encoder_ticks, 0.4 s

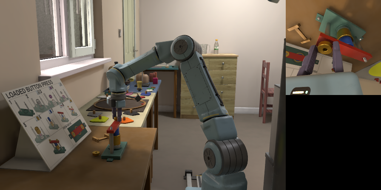R joints 63 31 39 93 -42 75 -79, 476 -307 140, 0 0 -100, -64 77 0, 37. Torso joints 459. Camera 216 930 491, 12 -97 -19, -99 -12 -1
2762,2400,2492,3103,1568,2904,1145,37,459

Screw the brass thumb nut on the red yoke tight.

2840,2436,2598,3098,1487,2936,629,37,460
